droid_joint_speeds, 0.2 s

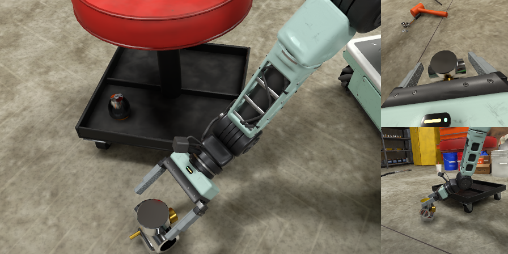R joints -25 76 -16 90 -10 -49 20, 893 72 113, 82 33 -47, 37 -93 0, 110. Torso joints 49. Camera 887 430 775, -12 -64 -76, -98 22 -2

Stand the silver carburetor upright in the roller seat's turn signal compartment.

[0.01, 0.11, 0.02, -0.22, 0.01, 0.11, 0.01, 0.00, 0.000]
